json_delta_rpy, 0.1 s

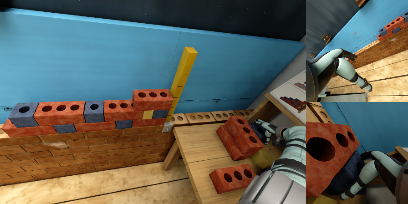R 146 -858 687, 3 -23 -97, 89 -43 13, 81, tips 12 -21 98, 18 99 98, 3 100 100. L 318 456 1120, 0 0 -100, -100 0 0, 81, tips 13 10 103, 18 -89 104, 3 -90 105. Base. Head -37 32. Camera 204 -55 1246, 51 -51 -69, -58 -80 16

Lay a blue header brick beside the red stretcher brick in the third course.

{"right": {"position": {"x": 0.1, "y": 0.0, "z": -1.3}}}
